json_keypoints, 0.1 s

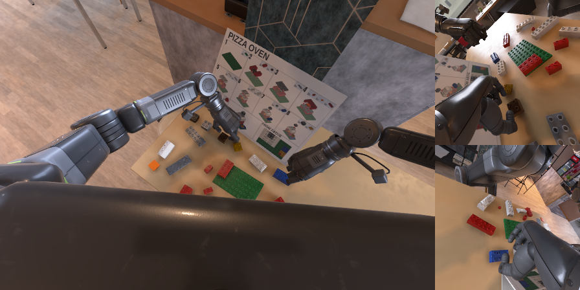R 224 -235 93, 0 0 -100, -50 86 0, 14, tips 17 26 107, 17 68 108, 6 43 74, -10 40 66, -22 39 60. L 378 4 34, 0 1 -100, 54 84 0, 21, tips 16 -21 106, 17 -72 107, 6 -44 75, -9 -40 66, -21 -39 60. Base. Head 5 66. Camera 55 3 691, 39 4 -92, 9 -100 0
{"right": {"points": [223.9, -235.3, 212.8, 233.0, -249.6, 92.8, 215.8, -220.1, 92.8], "thumb": [16.8, 26.4, 106.6], "index": [17.1, 67.8, 108.1], "middle": [6.2, 43.4, 74.0], "ring": [-9.6, 40.4, 65.9], "little": [-21.6, 38.9, 59.7]}, "left": {"points": [378.6, 3.0, 153.5, 389.5, 21.1, 33.6, 367.2, -13.8, 33.5], "thumb": [16.5, -21.4, 106.3], "index": [16.8, -71.6, 107.3], "middle": [6.1, -43.9, 74.6], "ring": [-9.5, -40.2, 66.4], "little": [-21.3, -38.7, 60.0]}, "base": [0.0, 0.0, 0.000], "head": [0.086, 1.153]}

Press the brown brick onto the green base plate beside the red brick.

{"right": {"points": [223.9, -235.2, 212.8, 233.1, -249.6, 92.8, 215.9, -220.1, 92.8], "thumb": [16.8, 26.4, 106.7], "index": [17.3, 67.8, 108.1], "middle": [6.2, 43.5, 74.2], "ring": [-9.7, 40.5, 65.7], "little": [-21.5, 38.9, 59.8]}, "left": {"points": [379.2, 6.5, 150.8, 387.9, 20.7, 30.7, 369.9, -8.1, 30.9], "thumb": [17.4, -26.4, 106.3], "index": [17.8, -66.7, 107.3], "middle": [6.1, -43.9, 74.7], "little": [-21.2, -38.7, 60.1]}, "base": [-0.2, -0.1, 0.000]}
